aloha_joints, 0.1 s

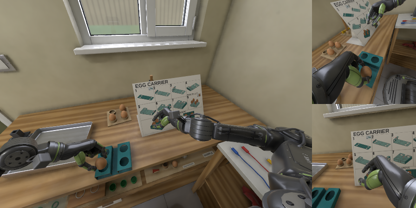R joints 53 63 -60 141 25 -59 110, 439 -114 143, 31 65 -69, 95 -25 19, 9, tips 15 29 124, 15 64 125, 6 43 74, -10 41 66, -21 39 60. L joints 60 70 -66 126 96 -50 13, 356 139 79, -28 -33 -90, -73 69 -2, 21, tips 15 -22 124, 15 -72 125, 6 -45 63, -10 -42 56, -22 -42 51. Torso joints 336. Base. Camera 105 -24 519, 76 -22 -61, -28 -96 0
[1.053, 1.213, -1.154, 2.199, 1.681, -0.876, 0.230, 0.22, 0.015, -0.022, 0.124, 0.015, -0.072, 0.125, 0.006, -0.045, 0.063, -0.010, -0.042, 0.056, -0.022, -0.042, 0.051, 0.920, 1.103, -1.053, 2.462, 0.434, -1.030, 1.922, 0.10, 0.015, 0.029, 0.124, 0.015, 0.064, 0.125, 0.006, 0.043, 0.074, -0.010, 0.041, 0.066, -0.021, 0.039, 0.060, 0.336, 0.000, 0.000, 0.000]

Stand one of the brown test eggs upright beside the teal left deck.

[1.014, 1.215, -1.168, 2.187, 1.663, -0.833, 0.199, 0.06, 0.016, -0.032, 0.123, 0.017, -0.061, 0.123, 0.006, -0.045, 0.063, -0.011, -0.042, 0.056, -0.021, -0.041, 0.051, 0.919, 1.104, -1.053, 2.462, 0.435, -1.030, 1.922, 0.10, 0.014, 0.029, 0.125, 0.015, 0.064, 0.125, 0.006, 0.043, 0.075, -0.010, 0.041, 0.067, -0.021, 0.039, 0.060, 0.336, 0.000, 0.000, 0.000]
